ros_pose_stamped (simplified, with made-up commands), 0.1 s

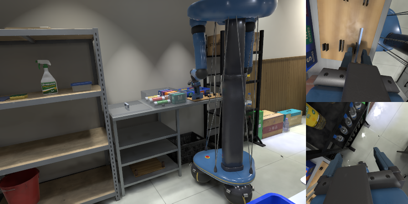R 433 -419 1055, 37 -21 -91, -50 -87 0, 94. L 315 160 871, 5 -16 -99, -95 -31 0, 29. Base. Camera -1512 728 1234, 97 -5 -22, -7 -99 -7
right_pose: {position: {x: 0.4335, y: -0.4193, z: 1.0545}, orientation: {x: 0.943, y: -0.251, z: 0.209, w: 0.056}}
right_gripper: {position: 0.0940}
left_pose: {position: {x: 0.3148, y: 0.1597, z: 0.8705}, orientation: {x: 0.805, y: -0.587, z: 0.069, w: 0.050}}
left_gripper: {position: 0.0287}
base: {forward: 0.0000, left: 0.0000, turn_left: 0.000}

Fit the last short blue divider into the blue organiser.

right_pose: {position: {x: 0.4333, y: -0.4193, z: 1.0546}, orientation: {x: 0.943, y: -0.251, z: 0.209, w: 0.056}}
left_pose: {position: {x: 0.3147, y: 0.1595, z: 0.8621}, orientation: {x: 0.805, y: -0.587, z: 0.070, w: 0.050}}
